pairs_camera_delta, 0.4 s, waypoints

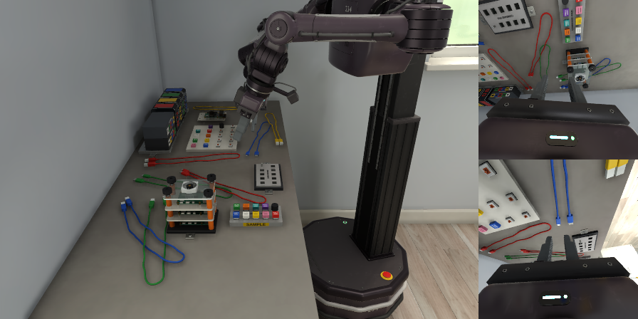R 35 -116 1380, -10 99 -2, 97 9 -24, 23. L 3 -72 978, -34 78 52, -26 46 -85, 40. Base. Camera 640, -3 -88 -47

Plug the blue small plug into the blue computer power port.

R: position x=+2 y=+37 z=+18 rotation rx=+0.0 ry=+0.0 rz=+0.0 | L: position x=+0 y=+0 z=+0 | base forward=+0 left=+0 turn_left=+0.0
